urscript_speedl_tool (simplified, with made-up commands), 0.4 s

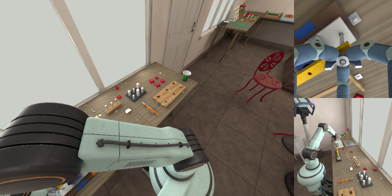R -430 616 -44, -3 100 -1, -94 -2 33, 13, tips 0 -15 132, 12 6 132, -13 8 132. Base. Camera 725, 0 78 63, 100 0 0

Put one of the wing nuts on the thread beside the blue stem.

speedl(in_tool([-0.001, 0.006, 0.000, -0.04, -0.02, 1.67]), a=5)
rq_move(255)
set_thumb([0.000, 0.000, 0.000])
set_index([-0.001, 0.002, 0.001])
set_middle([0.000, 0.000, 0.000])
set_base([0.000, 0.000, 0.000])
